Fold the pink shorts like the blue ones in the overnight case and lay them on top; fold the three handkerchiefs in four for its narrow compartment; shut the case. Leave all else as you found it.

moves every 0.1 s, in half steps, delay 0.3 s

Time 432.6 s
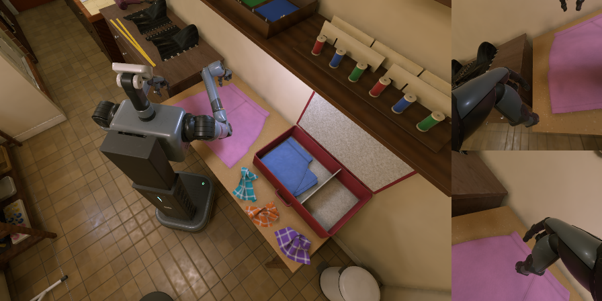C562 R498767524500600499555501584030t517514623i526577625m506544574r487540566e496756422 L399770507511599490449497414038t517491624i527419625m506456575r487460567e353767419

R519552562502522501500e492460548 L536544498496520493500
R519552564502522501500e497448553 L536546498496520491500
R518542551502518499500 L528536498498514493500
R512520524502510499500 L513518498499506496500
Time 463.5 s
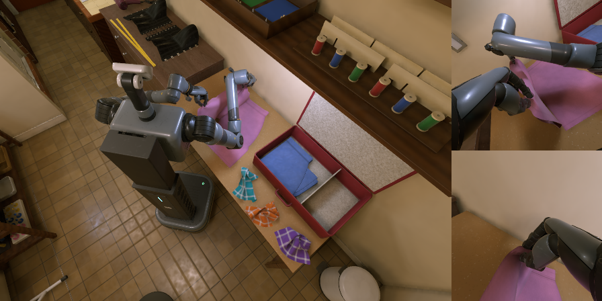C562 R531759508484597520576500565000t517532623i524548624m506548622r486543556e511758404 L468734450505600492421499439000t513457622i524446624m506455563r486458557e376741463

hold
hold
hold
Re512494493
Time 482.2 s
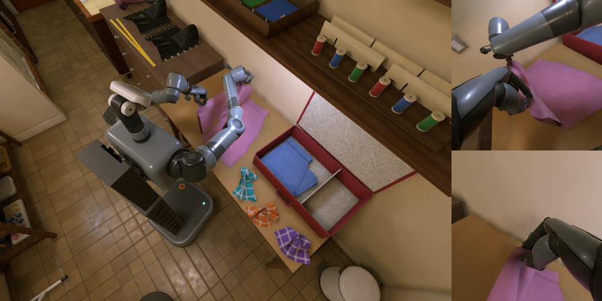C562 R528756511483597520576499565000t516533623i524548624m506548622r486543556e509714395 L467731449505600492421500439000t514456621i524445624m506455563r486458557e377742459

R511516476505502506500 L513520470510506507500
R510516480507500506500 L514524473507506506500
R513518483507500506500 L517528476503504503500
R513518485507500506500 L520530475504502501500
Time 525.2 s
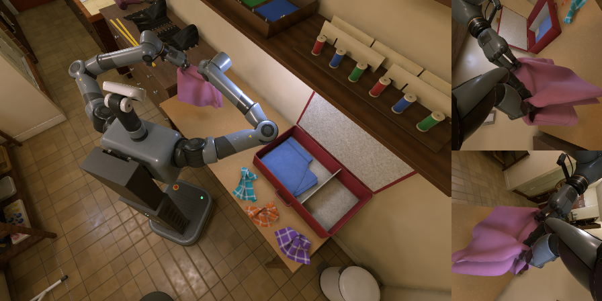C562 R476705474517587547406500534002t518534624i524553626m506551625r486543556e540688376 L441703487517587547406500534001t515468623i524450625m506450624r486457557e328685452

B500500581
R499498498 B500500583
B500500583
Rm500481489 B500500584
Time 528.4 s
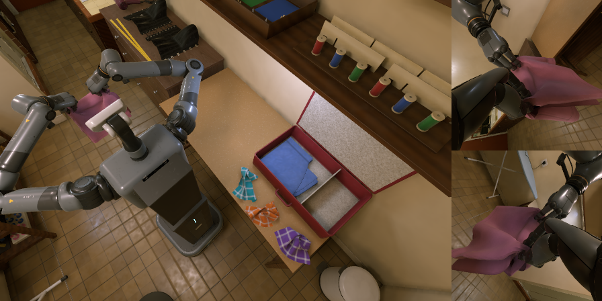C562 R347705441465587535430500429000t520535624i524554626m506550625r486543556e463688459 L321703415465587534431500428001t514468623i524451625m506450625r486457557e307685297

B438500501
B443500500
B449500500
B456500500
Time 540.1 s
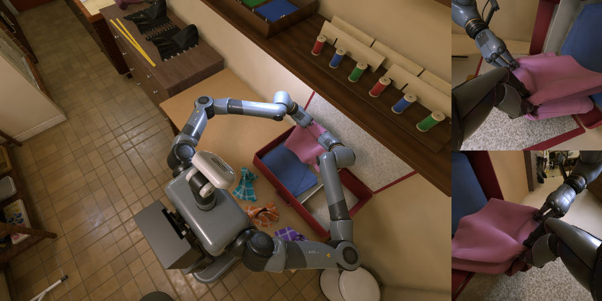C562 R626730385557571542441500580001t517534624i524553626m506550626r486543556e598704261 L605727415557571542441500581000t515467623i524450625m506450625r486457557e476703417

hold
hold
R501498498
hold
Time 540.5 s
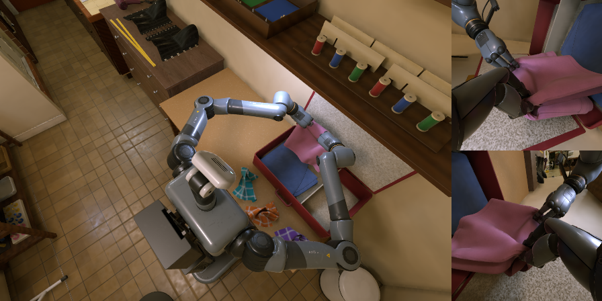C562 R626730386557571542441500580001t517534624i524553626m506550626r486543556e598704261 L605727415557571542441500581000t515467623i524450625m506450625r486457557e476703417

hold
hold
hold
hold
hold
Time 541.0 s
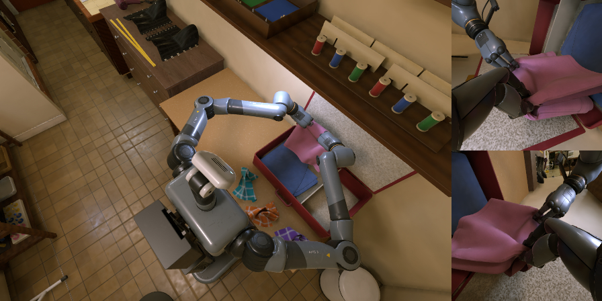C562 R626730386557571542441500580001t517534624i524553626m506550626r486543556e598704261 L605727415557571542441500581000t515467623i524450625m506450625r486457557e476703417

hold
hold
hold
hold
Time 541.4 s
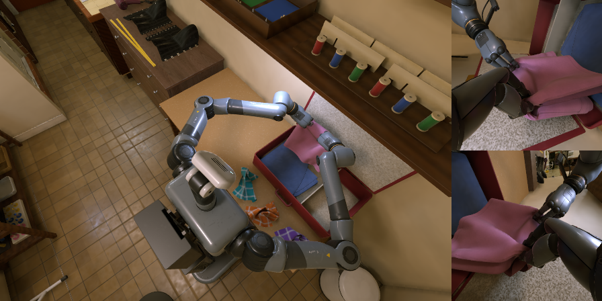C562 R626730386557571542441500580001t517534624i524553626m506550626r486543556e598704261 L605727415557571542441500581000t515467623i524450625m506450625r486457557e476703417

hold
hold
hold
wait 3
R501510502 L501510502
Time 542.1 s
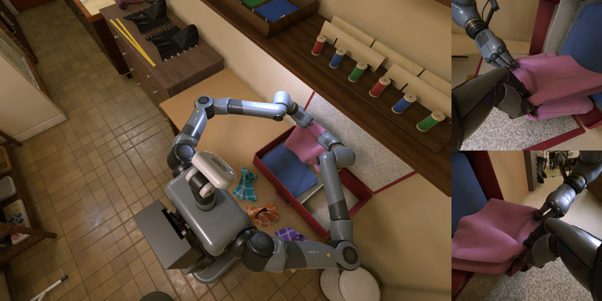C562 R626730386557571542441500580001t517534624i524553626m506550626r486543556e598704261 L605727415557571542441500581000t515467623i524450625m506450625r486457557e476703417

R505520506 L505522506
R508526507 L507526506
R508524507 L508526507
R508524507 L507526506
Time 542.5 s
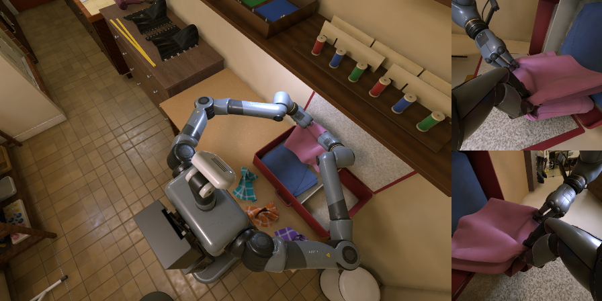C562 R627731386557571542441500580001t517534624i524553626m506550626r486543556e598704261 L605729415557571542441500581000t515467623i524450625m506450625r486457557e476703417

R507522504 L505524504
R504520501 L503520503e502502499
R501520498 L502518501
R499520498 L501516498
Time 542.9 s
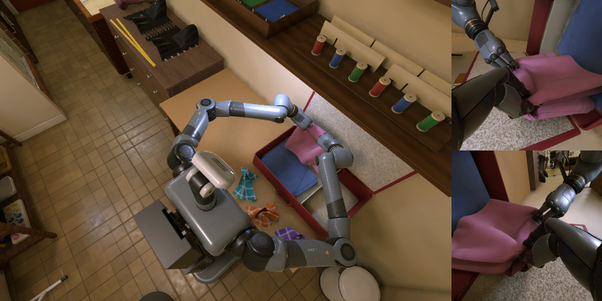C562 R629737388557571542441500580001t517534624i524553626m506550626r486543556e598706263 L607735417557571542441500581000t515467623i524450625m506450625r486457557e477706416

R498518499 L499520498
R500516500 L498520499
R500518500 L496520501
R500520500 L496518501
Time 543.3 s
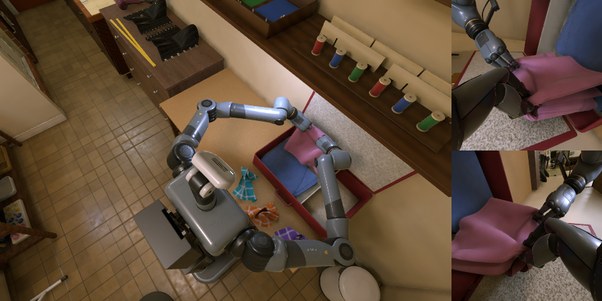C562 R629742388557571542441500580001t517534624i524553626m506550626r486543556e598709263 L608739417557571542441500581000t515467623i524450625m506450625r486457557e478707416

R498518499 L496516499
R490510493 L490510491
R481504486499500502500 L482506484499500502500
R476500483 L476502483
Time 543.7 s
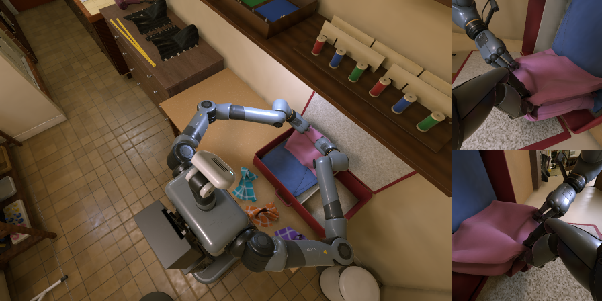C562 R629746388557571542441500580001t517534624i524553626m506550626r486543556e597711263 L607744417557571542441500581000t515467623i524450625m506450625r486457557e477709415

R476500481499502502500 L476500483499500502500
R478502483498500501500 L478502483497500503500
R478502483498500501500 L477502485
R478502483499500504500 L477502485499500502500
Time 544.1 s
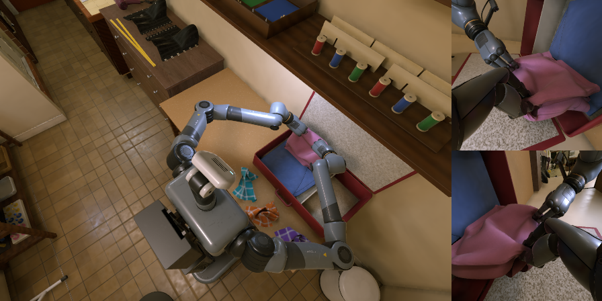C562 R625747385556572542441500580001t517534624i524553626m506550626r486543556e597712260 L603745414556571542441500581000t515467623i524450625m506450625r486457557e474710416

R478502483 L476502483499500502500
R478502483498500501500 L476502483497500503500
R478504483498500501500 L478504483
R479510486497502503500 L481508486497500503500
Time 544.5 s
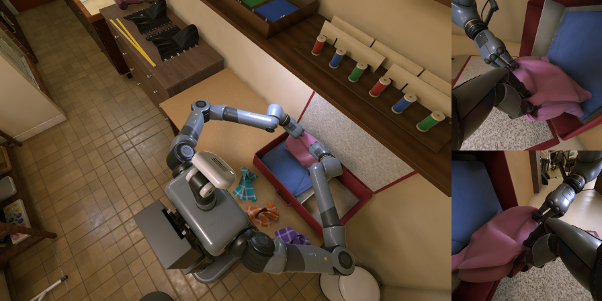C562 R620748381554573541440499580001t517534624i524553626m506550626r486543556e597712256 L598746411555573541441500580000t515467623i524450625m506450625r486457557e470710417

R483516487496502505500 L483516487496502505500
R484518489496500507500 L483518487496502507500
R487518488496500507500 L485520487496500507500
R485518487496500505500 L485518487496500505500
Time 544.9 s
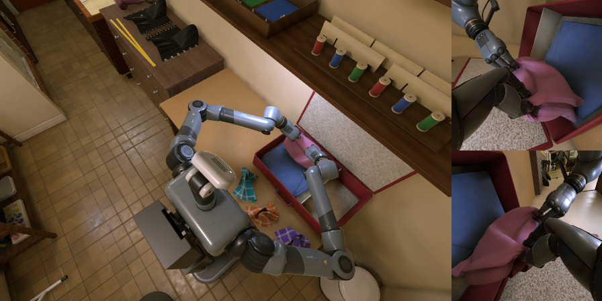C562 R615750378553575539441500581001t517534624i524553626m506550626r486543556e596713253 L594747407553575539441500580000t515467623i524450625m506450625r486457557e466710418

R485518487496500505500 L483518487496500505500
R485518487494500505500 L482516489496500505500
R484518489494500505500 L484516489496500505500
R489510495 L491510495497500503500
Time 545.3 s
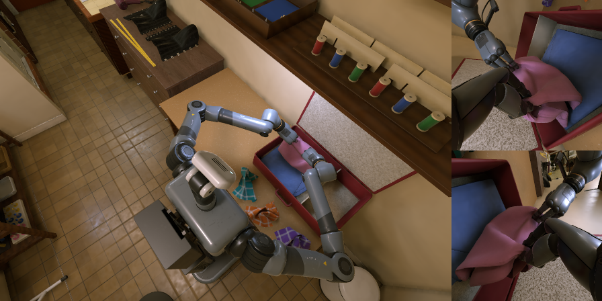C562 R612754375550578537441500581001t517534624i524553626m506550626r486543556e596713251 L591752404550578537441500581000t515467623i524450625m506450625r486457557e465711418

L496504499
hold
hold
hold
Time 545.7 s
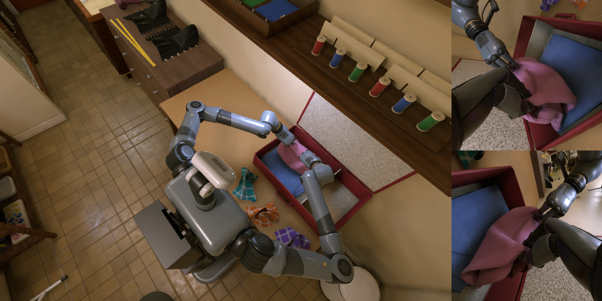C562 R609757373548581535441500581001t517534624i524553626m506550626r486543556e595714250 L588755403548581535441500581000t515467623i524450625m506450625r486457557e463712418

hold
hold
L501498498
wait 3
R493508494499500504500 L493506496499500504500
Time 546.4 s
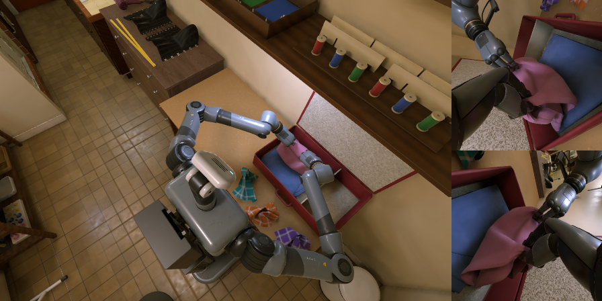C562 R609757374548581535441500581001t517534624i524553626m506550626r486543556e595714250 L588755403548581535441500581000t515467623i524450625m506450625r486457557e463712418

R488516490496500505500 L486514490496500505500
R485518487496500505500 L482518489496500505500
R484518489496502505500 L484518489496500505500
R484518489496502505500 L484518489496500505500
R486518490496500505500 L484518489496500505500
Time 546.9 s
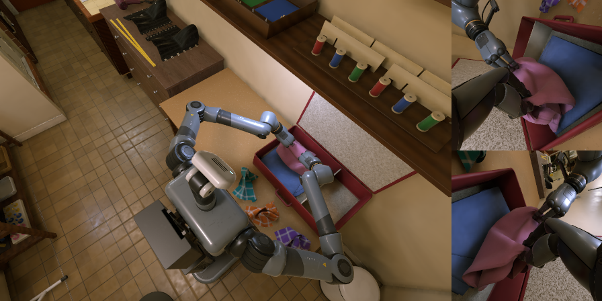C562 R608759373546582534441500580001t517534624i524553626m506550626r486543556e595714250 L587757402546582534441500581000t515467623i524450625m506451625r486457557e463712418

R487518488496500505500e500496494 L484518489496500505500e493498502
R485518487496500505500 L484516489496500505500e493494502
R485516487496500505500 L484516489496500505500
R484516489496500505500 L484518489496500505500
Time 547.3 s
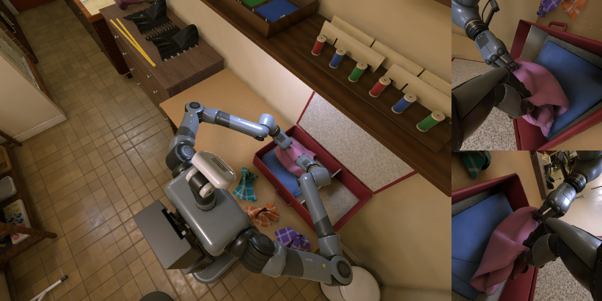C562 R605763370543585532441500581001t517534624i524553626m506550626r486543556e595716249 L583761399543585532441500581000t515467623i524450625m506451625r486457557e461713417

R486518490496500505500 L484518489496500505500
R486520490496500505500 L484516489496500505500
R484518489494500505500 L484518489494500507500
R484518489494500507500 L482518489494500507500
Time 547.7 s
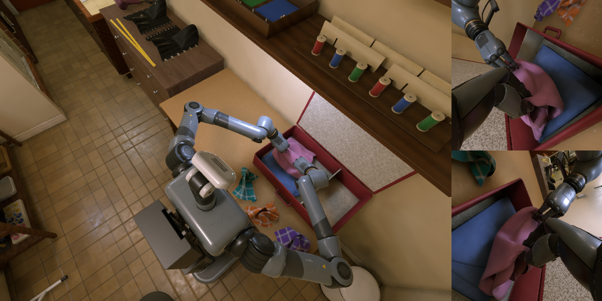C562 R601767368539587529441499581001t517534624i524553626m506550626r486543556e594715247 L580765397539587529441500581000t515467623i524450625m506451625r486457557e460713418

R484518489493500508500 L484518489496500507500
R485518487496502507500 L484518489496500507500
R485518487496502507500 L484518489493500508500
R484518489494500507500 L484516489493500508500
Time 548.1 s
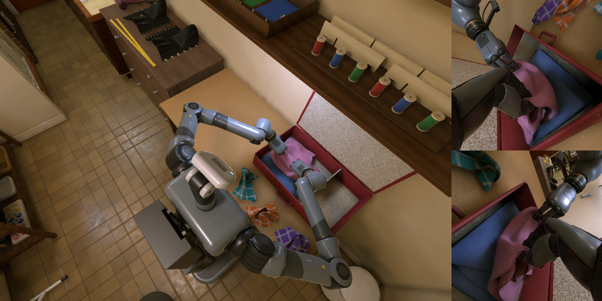C562 R598772365536590526441500581001t517534624i524553626m506550626r486543556e594716247 L577769394536590526441500581000t515467623i524450625m506451625r486457557e459714417

R486518490494500507500 L484516489496500507500
R486518490493500508500 L484518489496500507500
R484518489493500508500 L484520489494500507500
R486516490496500507500 L484518489494500507500
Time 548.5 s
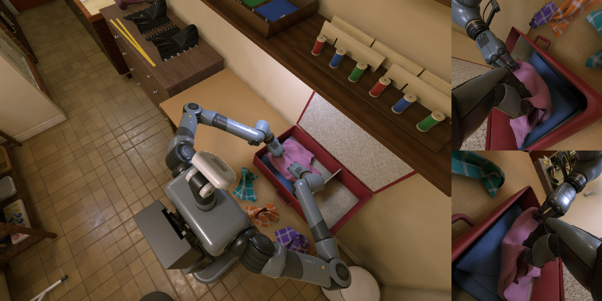C562 R595776363531592523441500581001t517534624i524553626m506550626r486543556e593717246 L573773392530593522441500581000t515467623i524450625m506451625r486457557e459715417

R490510493 L490510493496500505500
R497502497
hold
hold
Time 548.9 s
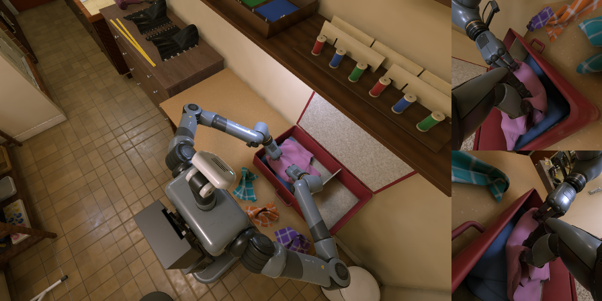C562 R591780360525595519441500581001t517534624i524553626m506550626r486543556e593718246 L570778389526595519441500581000t515467623i524450625m506451625r486457557e458716417

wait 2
R499502498499500502500 L498500499501500502500
R495504494498500506500 L495504496500498506500
R493506494499498510500 L493506496499498510500
R495506494499498510500 L493504496501498511500
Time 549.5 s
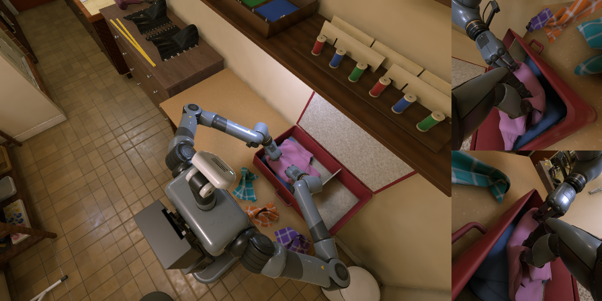C562 R591781360525595519441499581001t517534624i524553626m506550626r486543556e593718246 L569778389525595518441500581000t515467623i524450625m506451625r486457557e458716417

R495506494499500510500 L493504496501498511500
R493506494499500510500 L493506494500498508500
R493506494501498511500 L493506494499498510500
R493506494501498511500 L493506494501500511500
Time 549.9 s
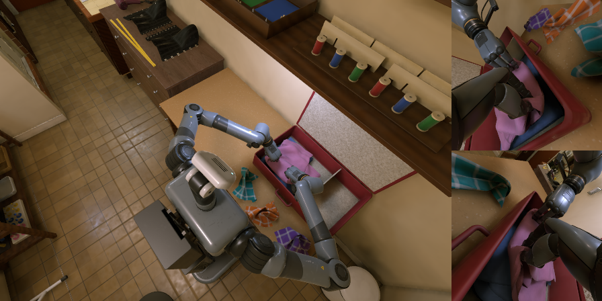C562 R590782359519596518440496580001t517534624i524553626m506550626r486543556e593718245 L568779388519596519440496580000t515467623i524450625m506451625r486457557e460716417

R493506494499500510500 L493506494501500511500
R493506494499500510500 L492506493501498511500
R493506494500498508500 L491506495501498511500
R493506494500498508500 L493506496500498508500
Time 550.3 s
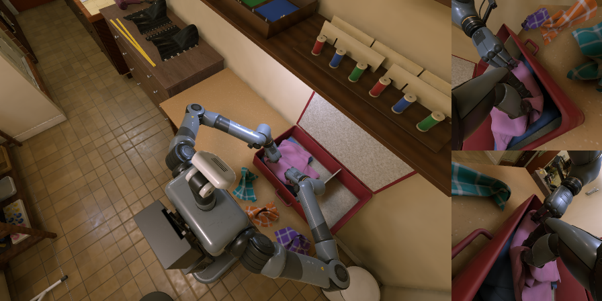C562 R588783358511598519440491579000t517534624i524553626m506550626r486543556e593719245 L567781387512597519440491580000t515467623i524450625m506451625r486457557e462716417

R493506494501498511500 L495506496499498510500
R495506494500500513500 L495506494500500513500
R497506495500500513500 L495506494502500513500
R497506495500500513500 L495506496500500513500
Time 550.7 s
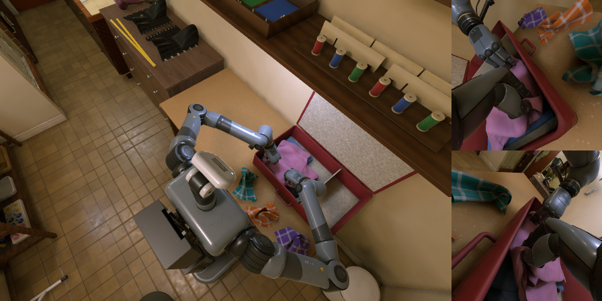C562 R587785356504598519440487579000t517534624i524553626m506550626r486543556e592719245 L565782386504598520440487579000t515467623i524451625m506451625r486457557e464716416

R495508494500500513500 L495506496500498513500
R495508496500500513500 L493508496500498513500
R495508496500500513500 L493510496500500513500
R495508494500500513500 L493510496500500513500
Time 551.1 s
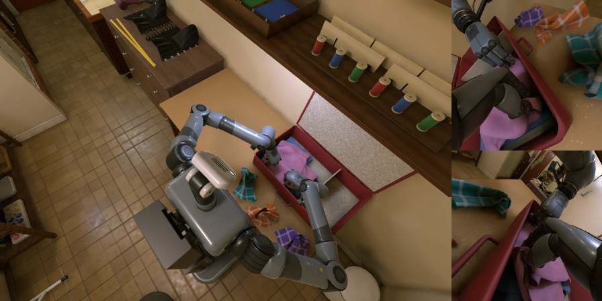C562 R586786355495598520441481578000t517534624i524553626m506550626r486543556e592721244 L564783385495598520441481579000t515467623i524451625m506451625r486457557e468716416

Re499502502 L495508496501500511500
R499498502499500496500 L499498502499500498500
R501498502 L499498504498500493500
R500500500 L498502501
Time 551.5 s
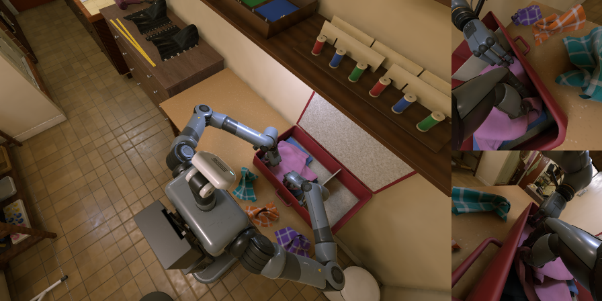C562 R585787355486597521443475578001t517534624i524553626m506550626r486543556e591724244 L563784384487597521443475578000t515467623i524451625m506451625r486457557e472716415

hold
hold
hold
hold
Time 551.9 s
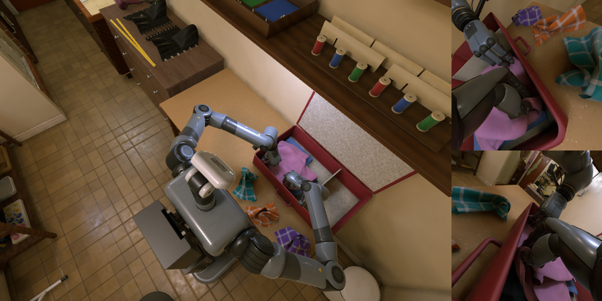C562 R585787355488597520442476578000t517534624i524553626m506550626r486543556e591722244 L563784384489597521442477578000t515467623i524451625m506451625r486457557e471716415

R501502498499500498500t504535484i498479491m500483489 L497504503501500498500t506466485i499518491m500516490
R504502495t502518493i500497498m500498496r500498503 Lt504482494i500502499m500502496r500501503
R504500495t500489500i502520502m500517500r500499505 L497502503t502507500i502482501m500480500r500501505
R504500495t500474500i503531500m500536500r500498507 L496502505t502522500i503470500m500471500r500503507
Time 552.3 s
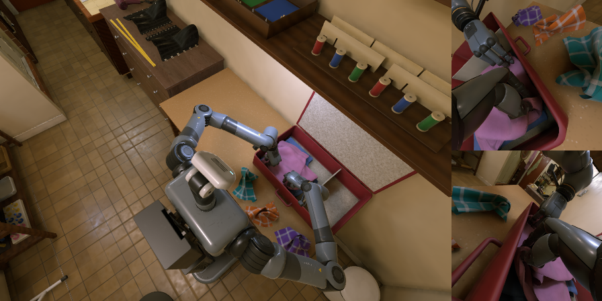C562 R585787355488597520442476578001t517534624i524553626m506550626r486543556e591722244 L563784384489597521442477578000t515467623i524451625m506451625r486457557e471716415

R506500495t500469500i503532498m500532499 Lt501525501i503472499m500473501r500502507
R506500495i502519496r500499505 L499500502t500517500i502475498m500477499r500501505
R504500495t499487499m500505499r500499504 L499500502t500505500i502484498m500484499
R504500495t499493499 L499502502i501489499m500487500
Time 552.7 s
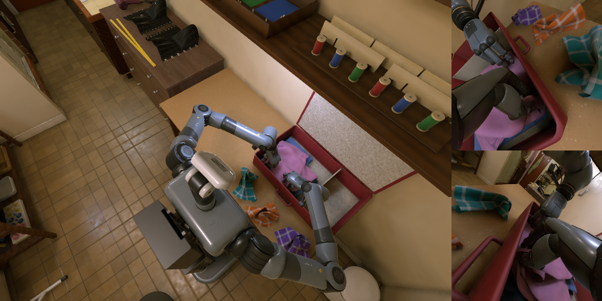C562 R585787354489597520442477578025t517526624i525568628m506567626r487542561e591722244 L563784385489597521442477578020t517473623i525438625m506435624r487459562e470716415

R506500495r500500501 L500502500t500499500i501493499
R506502495 L500502500i500497500m500494501
R506502495t500501500i500499500 L500502500i500499501m500496502
R506500495t500508501i500496501m500497500r500500499 L500502500i500501501m500497502
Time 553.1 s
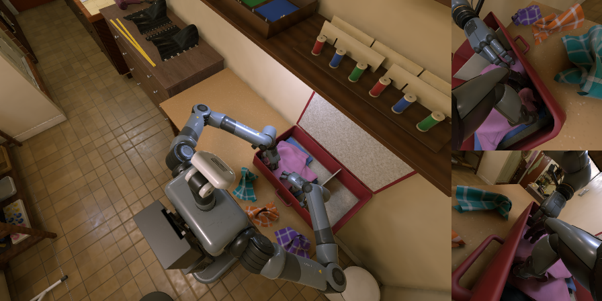C562 R586787353489597520442477578066t517504623i527586624m506587625r487540567e591722243 L562784386489597521442477578057t517489624i527414623m506416623r487460566e469715416

R506500495t500514500i500494500m500494499r500500497 L500502500i500502501m500498502
R504500495t500515500i499493500m500493499 L499502502i500503501m500498502
R504500495t500509500r500500497 Li500504501m500499502
R504500495i500495500m500496500r500500497 L499504504i500504500m500500501
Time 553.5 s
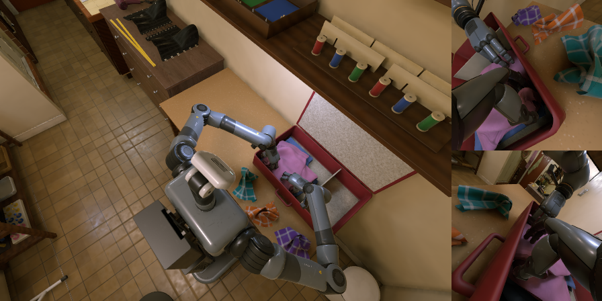C562 R587787352489597520442477578064t517505623i527585625m506586625r487540567e591721242 L562784386490597521442477578058t517488624i527413624m506415624r487460566e469715416

R504500495i500496500m500496500r500500497 L496504505i500504500m500500501
R503500497r500500497 Lm500501501
R503500497i500498500r500501499 L496504505i500502500
R503500497i500498500m500498501r500501501 Lm500502500
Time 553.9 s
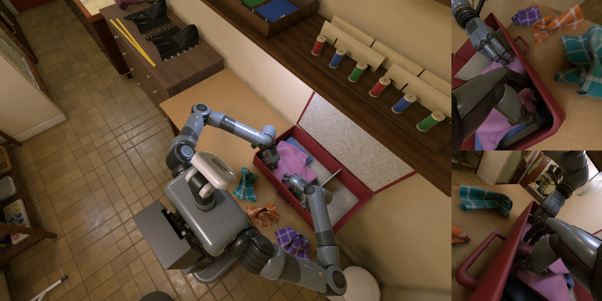C562 R588787350489597520442477578044t517518623i526578625m506579624r487540563e591721241 L562783386490597521442477578055t517488624i527417625m506416625r487460566e469715416

R503500497 Lm500502500
Rr500500502 L499504504m500503500
Ri500499500m500498500r500499502 Lm500503500
Rr500499502
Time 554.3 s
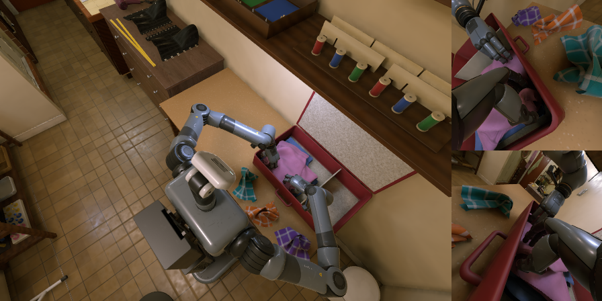C562 R589787349489597520442477578040t517518624i526575625m506575624r487541561e591721240 L562783387490597521442478578054t517488624i527419624m506416625r487460566e468715416

Ri500499500r500500502 Lm500503500
Rt500501500 Li500499500
R499500504i500499500
Rr500500501 Lm500501500
Rm500499500
hold
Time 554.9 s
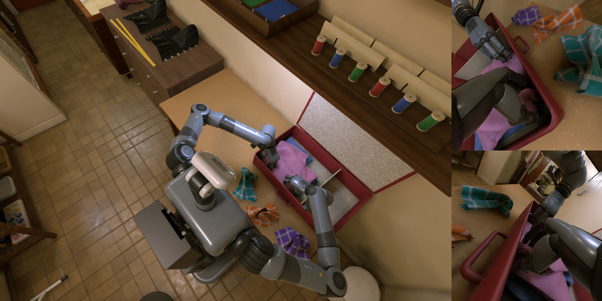C562 R589787349489597520442477578038t517519624i526573625m506573625r487541564e591721240 L561784387490597521442477578052t517488624i527420624m506419625r487460566e468715416

hold
R502492501i500499500 L501494502i500499501
R502482501 L501484504
R502478501 L503480505m500499500
R502478499t500499500i500504500m500503500r500500502 L504480501
R504478499t500493500i501510500m500509500 L504478501i500501499
